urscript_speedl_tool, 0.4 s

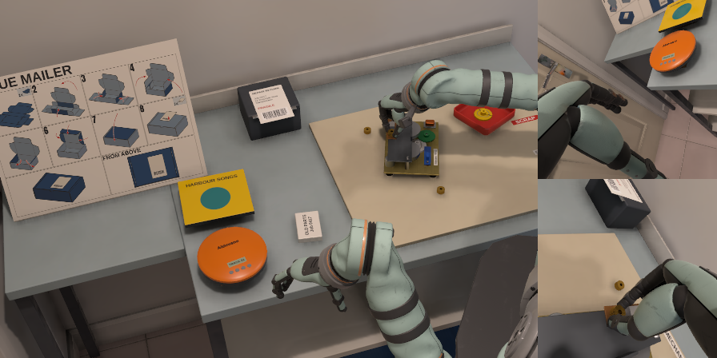R 167 1153 1252, -1 100 0, -61 -1 79, 4, tips 13 27 104, 13 50 106, 6 38 53. L -16 1028 740, 0 100 0, 92 0 -40, 81, tips 13 10 103, 18 -89 104, 3 -89 105. Base. Camera 1222, -6 71 70, 100 8 0

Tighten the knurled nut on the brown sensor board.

speedl(in_tool([0.000, -0.005, 0.000, 0.02, 0.00, -1.23]), a=5) # right
rq_move(235) # right
set_thumb([-0.001, -0.028, 0.006]) # right
set_index([-0.005, 0.034, 0.010]) # right
set_middle([0.000, 0.000, 0.000]) # right
speedl(in_tool([0.000, 0.000, 0.000, 0.00, 0.00, 0.00]), a=5) # left
rq_move(0) # left
set_thumb([0.000, 0.000, 0.000]) # left
set_index([0.000, 0.000, 0.000]) # left
set_middle([0.000, 0.000, 0.000]) # left
set_base([0.000, 0.000, 0.000])
